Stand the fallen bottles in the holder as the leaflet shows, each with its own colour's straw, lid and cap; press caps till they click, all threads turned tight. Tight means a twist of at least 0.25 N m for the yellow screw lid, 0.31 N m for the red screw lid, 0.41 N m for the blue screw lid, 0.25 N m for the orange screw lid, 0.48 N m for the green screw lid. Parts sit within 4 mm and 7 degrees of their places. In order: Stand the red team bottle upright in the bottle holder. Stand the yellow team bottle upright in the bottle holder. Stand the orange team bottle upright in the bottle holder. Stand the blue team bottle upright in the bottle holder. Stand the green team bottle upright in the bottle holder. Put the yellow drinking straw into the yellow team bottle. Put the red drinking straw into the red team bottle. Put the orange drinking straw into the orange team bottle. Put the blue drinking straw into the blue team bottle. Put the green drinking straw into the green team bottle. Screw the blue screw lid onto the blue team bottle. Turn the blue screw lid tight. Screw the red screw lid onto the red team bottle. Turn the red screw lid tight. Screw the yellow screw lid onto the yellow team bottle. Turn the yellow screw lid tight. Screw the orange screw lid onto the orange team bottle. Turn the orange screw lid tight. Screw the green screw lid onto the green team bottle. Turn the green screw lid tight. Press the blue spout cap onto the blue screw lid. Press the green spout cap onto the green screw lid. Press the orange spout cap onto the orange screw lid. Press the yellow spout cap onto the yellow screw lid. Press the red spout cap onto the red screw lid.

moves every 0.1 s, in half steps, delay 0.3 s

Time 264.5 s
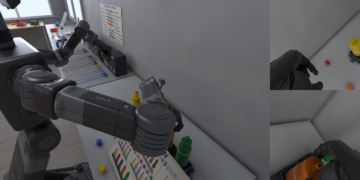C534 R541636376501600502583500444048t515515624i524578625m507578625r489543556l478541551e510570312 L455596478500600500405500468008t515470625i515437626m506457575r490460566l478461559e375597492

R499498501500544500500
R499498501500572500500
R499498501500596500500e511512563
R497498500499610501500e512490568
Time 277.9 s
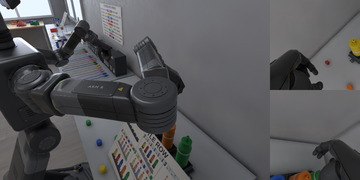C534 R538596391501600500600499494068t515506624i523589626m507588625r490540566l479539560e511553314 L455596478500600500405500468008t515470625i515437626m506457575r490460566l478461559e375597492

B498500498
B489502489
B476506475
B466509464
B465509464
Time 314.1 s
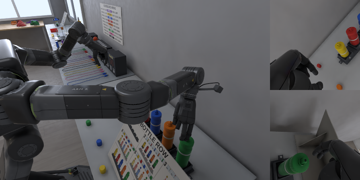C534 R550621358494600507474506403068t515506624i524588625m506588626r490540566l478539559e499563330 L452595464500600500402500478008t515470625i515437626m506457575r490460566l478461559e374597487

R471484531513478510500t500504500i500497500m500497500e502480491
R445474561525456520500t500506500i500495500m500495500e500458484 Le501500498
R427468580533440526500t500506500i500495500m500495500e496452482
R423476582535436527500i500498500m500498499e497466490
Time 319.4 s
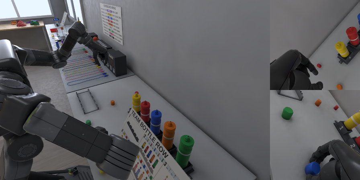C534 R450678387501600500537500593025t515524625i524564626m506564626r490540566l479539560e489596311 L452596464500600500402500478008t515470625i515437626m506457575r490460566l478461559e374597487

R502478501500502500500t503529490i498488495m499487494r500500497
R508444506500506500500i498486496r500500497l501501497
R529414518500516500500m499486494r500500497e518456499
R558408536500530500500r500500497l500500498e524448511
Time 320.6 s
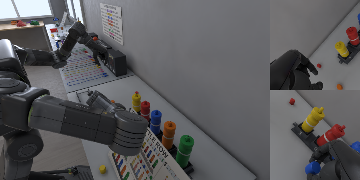C534 R479650404500600500579500561021t515527624i524563625m505564625r490541557l479540552e495582320 L452596464500600500402500478008t515470625i515437626m506457575r490460566l478461559e374597487

R618426499498570499500t504527490m500487495r499501499l500501499e505472529
R613428476500568500500e505472514
R605432460500562500500e504468501
R597440454498556499500
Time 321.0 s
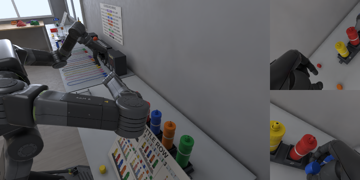C534 R502637411499600500599501517021t515527624i524563625m505563625r490542556l478541551e497576330 L452596464500600500402500478008t515470625i515437626m506457575r490460566l478461559e374597487

R580462456498546499500
R560494466498536499500
R536512477500522497500
R516510490500510497500
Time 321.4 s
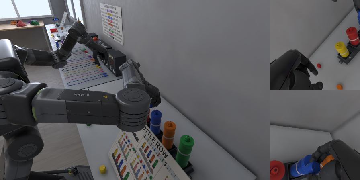C534 R523625403499600500597501476021t515527624i524563625m506564625r490542556l478542551e498571330 L452595464500600500402500478008t515470625i515437626m506457575r490460566l478461559e374597487

hold
hold
hold
hold
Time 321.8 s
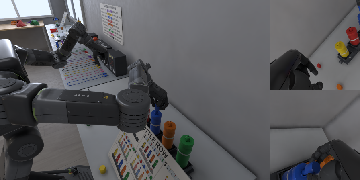C534 R530626399499600500593500463021t515527624i524563625m506564625r490542556l478542551e498571330 L452596464500600500402500478008t515470625i515437626m506457575r490460566l478461559e374597487

R497498500
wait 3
R493502502
R490508503500500497500
R492518501
R496524499
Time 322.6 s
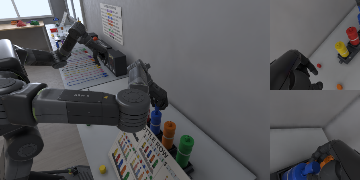C534 R530626400500600500593500463021t515527624i524563625m506564625r490542556l478542551e498571330 L452596464500600500402500478008t515470625i515437626m506457575r490460566l478461559e374597487

R498526499
R497522500
R498516499
R498512499
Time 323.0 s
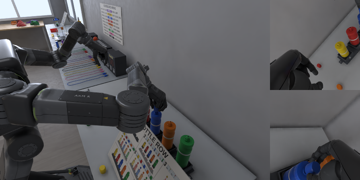C534 R529629400501600499593499463021t515527624i524563625m506564625r490542556l478542551e498573331 L452596464500600500402500478008t515470625i515437626m506457575r490460566l478461559e374597487

R498510499
R498514499
R498518499e499504507
R498522499499500502500e499504504
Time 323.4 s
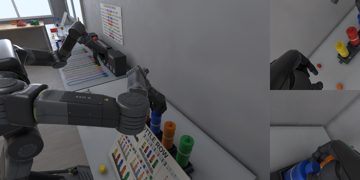C534 R529633400501600500593499463021t515527624i524563625m506563625r490542556l478542551e498575331 L452596464500600500402500478008t515470625i515437626m506457575r490460566l478461559e374597487

Re499506504
hold
hold
R497518498
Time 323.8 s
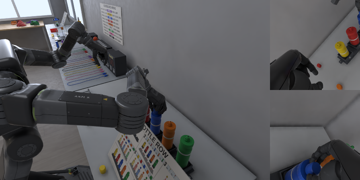C534 R529633400502600500593498463022t515526624i524562625m506563624r490542556l478542551e498575332 L452595464500600500402500478008t515470625i515437626m506457575r490460566l478461559e374597487

hold
hold
R497520498
R497524498
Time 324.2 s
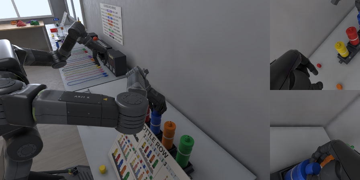C534 R529634400502600500593498463022t515526624i524561625m506563624r490542556l478542551e497575332 L452595464500600500402500478008t515470625i515437626m506457575r490460566l478461559e374597487

R497526498
Rt503527491r500501500
R495520496
hold
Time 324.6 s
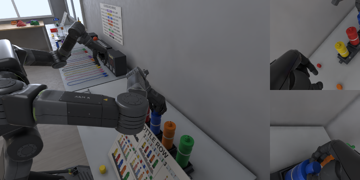C534 R529635400502600500593498463021t515527624i524562625m506563625r490542556l478542551e497575332 L452595464500600500402500478008t515470625i515437626m506457575r490460566l478461559e374597487

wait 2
R494508498t501514497i499493498m500493498
R494498498499498502500t501500500i500499500m500499500
R496496499t500499500i500501500m500501500
R497498498499498502500t500499500i500502500m500502500
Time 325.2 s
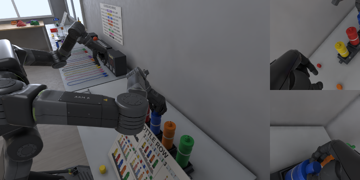C534 R529635400502600500593498463021t515527624i524562625m506563625r490543556l478542551e497575332 L452595464500600500402500478008t515470625i515437626m506457575r490460566l478461559e374597487

Rt500499500i500502500m500502500
Rt500498500i500503500m500502500
Rt500497500i499506500m500505500r500498504l500498503
Rt500499500r500499503l500499503
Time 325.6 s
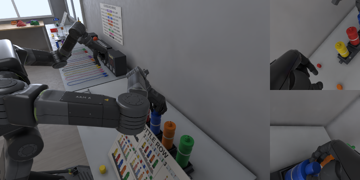C534 R529634400501600499593499464026t515524624i524564625m506565625r490543556l478542551e497575331 L452596464500600500402500478008t515470625i515437626m506457575r490460566l478461559e374597487

Rm501503500r500498507l500499503
Ri500501500r500499505l501498504
R492480501500498500500t500495500i500506500m500506500r500500504
R481450505500496500500t500490500i500511500m500511500r500500502l501499503
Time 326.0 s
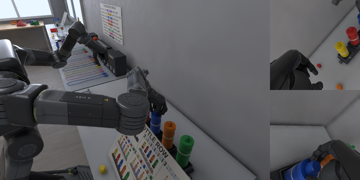C534 R528634400501600499593499464033t515522624i524570625m506570625r490542559l478541553e497575331 L452595464500600500402500478008t515470625i515437626m506457575r490460566l478461559e374597487

R450442515501488498500r500500502e504474501
R409468525500478500500l500500502e501488511
R378502532500468500500r500500501e498506519
R370520536500462500500e496514528
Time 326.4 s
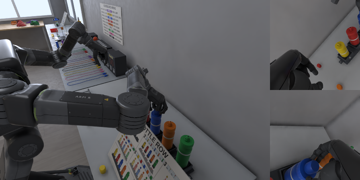C534 R527631400501600499594499465044t515518624i524576625m506576625r490541564l478539557e498574331 L452596464500600500402500478008t515470625i515437626m506457575r490460566l478461559e374597487

R370530536499458502500l501500501
R372536534499458502500
R372538534500456503500
R370540533502452501500e486528550
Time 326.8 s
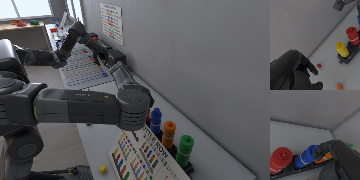C534 R507629406502600500599498484054t515513624i524581625m506581625r490541566l478539559e498573334 L452595464500600500402500478008t515470625i515437626m506457575r490460566l478461559e374597487

R370542530502450501500
R372542527500452500500
R372544527499452502500
R371544526500452503500e469534565
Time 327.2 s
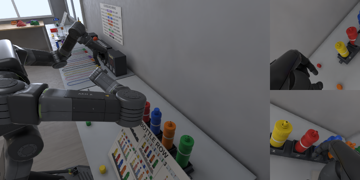C534 R482636414501600500599499514054t515512624i524581625m506581625r490541566l479539559e496579342 L452596464500600500402500478008t515470625i515437626m506457575r490460566l478461559e374597487

R373546522500456503500e464534566
R373548520502458501500e457538568
R381550519500462500500e452540564
R391550516500466500500e452540559
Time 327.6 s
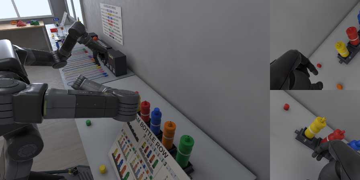C534 R457645419501600500589500545054t515512624i524581625m506581625r490541566l479539560e491586354 L452596464500600500402500478008t515470625i515437626m506457575r490460566l478461559e374597487

R416550513502474501500e457536542
R443552508502480501500e469532524
R470542502502488501500e481522508
R486522499
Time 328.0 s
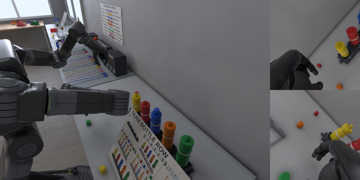C534 R433655424501600500574500567054t515512624i524581625m506581625r490541566l479539560e482593368 L452596464500600500402500478008t515470625i515437626m506457575r490460566l478461559e374597487

R497506498500498500500
hold
hold
hold
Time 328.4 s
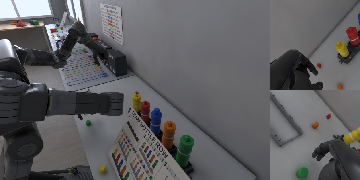C534 R425663425500600500567500574054t515512624i524581625m506581625r490541566l479539560e477598371 L452595464500600500402500478008t515470625i515437626m506457575r490460566l478461559e374597487

hold
R502496497
R504498495
hold
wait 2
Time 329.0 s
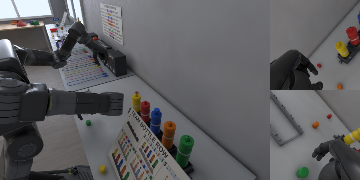C534 R425663425500600500567500575054t515512624i524581625m506581625r490541566l479539560e477598371 L452596464500600500402500478008t515470625i515437626m506457575r490460566l478461559e374597487

R497522498t500503500i500497500m500497500
R497546498502500501500t500505500i500495500m500495500
R495558496t500505500i500495500e485540483
R498552496t500504500i500495500m500495500e486544476
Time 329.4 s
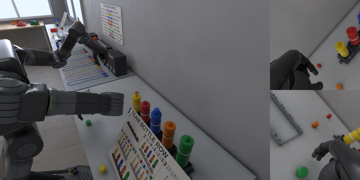C534 R426664425500600500567500575054t515512624i524581625m506581625r490541566l479539560e477598371 L452596464500600500402500478008t515470625i515437626m506457575r490460566l478461559e374597487

R500544497t500504500i500495500m500495500e486536479
R501536498i500495500m500495500
R498520499t500504500i500495500m500495500
Ri500495500m500495500
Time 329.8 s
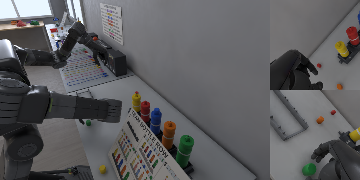C534 R425675425500600500567500575042t515518624i523575625m506575625r490541566l479539560e475605368 L452596464500600500402500478008t515470625i515437626m506457575r490460566l478461559e374597487

R498498499t500504500i500495500m500495500
Rt500504500i500495500m500495500
Rt500504500i500495500m500495500
Rt500504500i500495500m500495500
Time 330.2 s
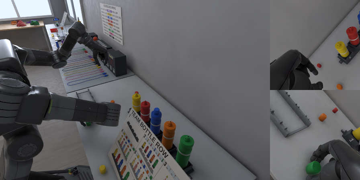C534 R425678425500600500567500574032t515522624i523568625m506569625r490541566l479539560e473608366 L452596464500600500402500478008t515470625i515437626m506457575r490460566l478461559e374597487

Rt500499500i500495500m500501500
Rt500506499i500498499m500498499
Rt501518496i499494498m500493497r500500498l500501498
R502478497t502522494i499492497m500490496r500500497l501500497
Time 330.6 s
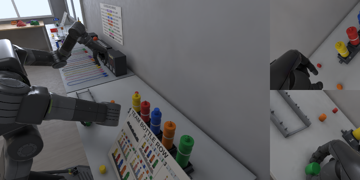C534 R425678425500600500567500575025t515524625i524563626m506564626r490541566l479539560e473608366 L452596464500600500402500478008t515470625i515437626m506457575r490460566l478461559e374597487

R509442495l501500497
R533412490500504500500t502520494i498490497m499488496r500500497l501500497e540454491
R568406482499508502500r500500497e559438470
R595412476500510500500t502522493i498488496m499487495l500500498e569430447
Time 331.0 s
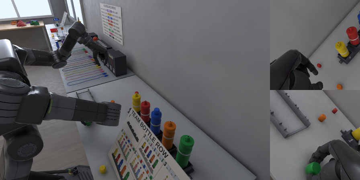C534 R425676425500600500567500575022t515527624i524563625m507565625r490541563l479539557e474607366 L452596465500600500402500478008t515470625i515437626m506457575r490460566l478461559e374597487

R612420471500512500500t503525492i498487496m499486495r500500497l500500498e568428429
R619426469500514500500t503528490i498486495m499485493l500500498e561428419
R620434470500516500500r500501497l500501498e552430414
R622436471498518499500t501520494i498492497m501489495
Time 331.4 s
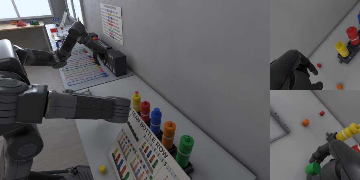C534 R439659422500600501570500571022t515527624i524562625m506564625r490540560l479539554e484597360 L452596465500600500402500478008t515470625i515437626m506457575r490460566l478461559e374597487

R622436471498522499500r500501498l500501499
R622436471500524500500r500501499l500501499
R622438471500526500500t501520494e518442422
R623438469500526500500
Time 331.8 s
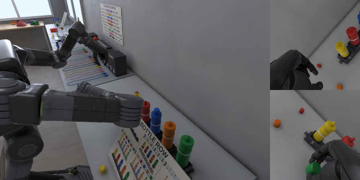C534 R463646416500600500578500563021t516527624i524561625m506564625r490541557l479540552e495583344 L452596464500600500402500478008t515470625i515437626m506457575r490460566l478461559e374597487

R622436468498530499500r499501499l500501500
R622438464498532499500
R621440460498534499500
R618448450501534498500e496468446
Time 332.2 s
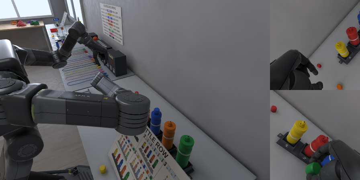C534 R487634410499600500588501548021t516527624i524561625m506564625r490542557l478541551e498572328 L452596464500600500402500478008t515470625i515437626m506457575r490460566l478461559e374597487

R614452439501536498500
R609458426500538500500
R605462415498540499500
R597472406498540499500e488484447
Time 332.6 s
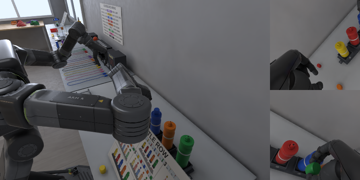C534 R511623401500600500596500527021t516527624i524561625m506564625r490543556l478542551e498565317 L452596464500600500402500478008t515470625i515437626m506457575r490460566l478461559e374597487

R590480398498540499500t501521493i498491497
R587484393501538498500t501520494
R582488389501538498500
R577494392498534499500
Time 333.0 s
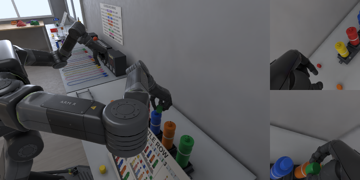C534 R532617384500600500600500500021t516527624i524561625m506564625r490543556l478542551e496562307 L452596464500600500402500478008t515470625i515437626m506457575r490460566l478461559e374597487

R568498403498530499500e488494470
R556510422498524499500
R539524444500520497500
R520530468500514500500t501521493
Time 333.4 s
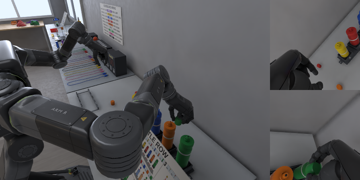C534 R548615362499600500597501476021t516527624i524561625m506564625r490543556l478542551e492562297 L452595464500600500402500478008t515470625i515437626m506457575r490460566l478461559e375597487

R507514485t500520494
R500500497
Ri499492497
hold
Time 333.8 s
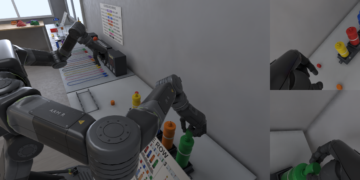C534 R556620352499600500593501464021t516527624i524561625m506564625r490543556l478542551e491562294 L452596464500600500402500478008t515470625i515437626m506457575r490460566l478461559e374597487

hold
R497498500
R496498502
R495498503
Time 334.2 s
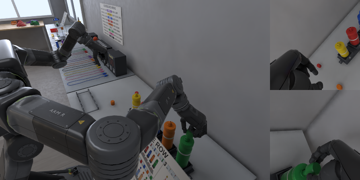C534 R556620352500600500593501464021t515527624i524561625m506564625r490543556l478542551e490562294 L452596464500600500402500478008t515470625i515437626m506457575r490460566l478461559e374597487

hold
hold
hold
R495496503496500499500
R493498505492500497500
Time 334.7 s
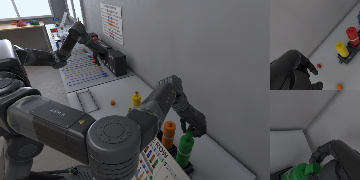C534 R555620352500600500593501464021t515527624i524561625m507564625r490543556l478542551e491563294 L452596464500600500402500478008t515470625i515437626m506457575r490460566l478461559e374597487

R493508505
R496518502
R497522500499500502500
R498518499
R498516499t502520494i498492498
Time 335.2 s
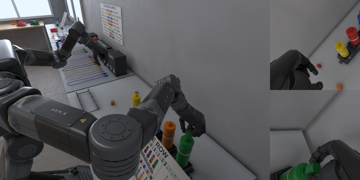C534 R555621353501600497593498464021t515527624i524561625m507564625r490543556l478542551e491563295 L452596464500600500402500478008t515470625i515437626m506457575r490460566l478461559e374597487

R497514500
R497512500
R497510500
R497510500
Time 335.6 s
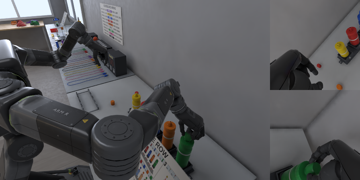C534 R555625353500600496593499464021t515527624i524561625m507564625r490543556l478542551e491564296 L452596464500600500402500478008t515470625i515437626m506457575r490460566l478461559e374597487

R497508500
R496512499t502521494i498491497m499488495
R496516499t502524492i498490496m499486494
R496520499t502527491i497489496m499485494
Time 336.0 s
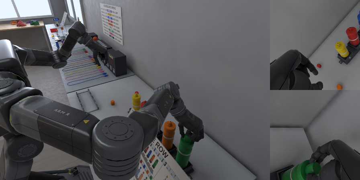C534 R555628353500600497593499464021t516527624i524561625m507564625r490543556l478542551e492565296 L452595464500600500402500478008t515470625i515437626m506457575r490460566l478461559e374597487

R496520499t503528490i497489496m500485493
R496522499
R497520498
Ri498488496m499486495
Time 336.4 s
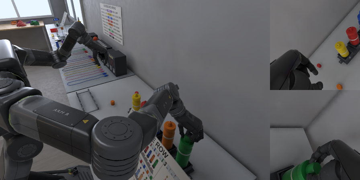C534 R555628353501600497593498464021t515527624i524561625m506564625r490543556l478542551e492565296 L452595464500600500402500478008t515470625i515437626m506457575r490460566l478461559e374597487

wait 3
R497506498499498502500t501514496i499494498m500493497
R497494498t500499500i500499500m500499500
R497492498i500501500m500501500
Rt500499500i500502500m500502500
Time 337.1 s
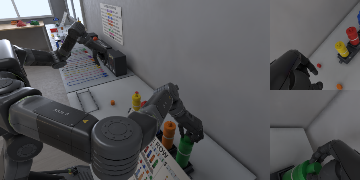C534 R555629353501600497593498464020t516527624i523561625m505564625r490543556l478542551e492566296 L452595464500600500402500478008t515470625i515437626m506457575r490460566l478461559e374597487

Rt500499500i500502500m500502500
Rt500498500i500503500m500502500
Rt500497500i500507500m501504500r500500503l501498502
Rt500499500r500499504l500499503
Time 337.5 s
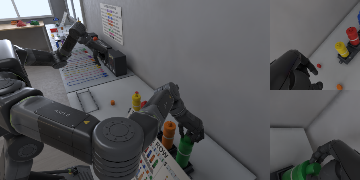C534 R555628353500600496593498464025t516524624i524562625m505566625r490543556l478542551e491565296 L452596464500600500402500478008t515470625i515437626m506457575r490460566l478461559e374597487

Rr500498507l501498505
R494480508500498500500t500496500i500506500m500505500l500499504 L489496511e483488512
R486448517500494500500t500491500i500511500m500510500r500501503 L471492533e455474525
R469434547500486500500t500491500m500510500r500500502l500500502 L453486557e433472531
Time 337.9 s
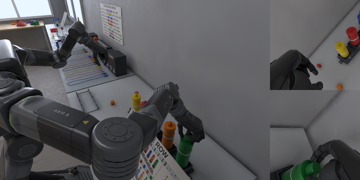C534 R555628353501600496593498464032t515522624i524569625m506569625r490542559l478541553e491565296 L452595464500600500402500478008t515470625i515437626m506457575r490460566l478461559e374597487

R447448580500476500500r500500502 L440484570
R429478607500468500500l501500502e516492538 L439484571
R425496619500462500500e519496553 L444484568
R423508620502458501500r500499501e518502555 L453486560
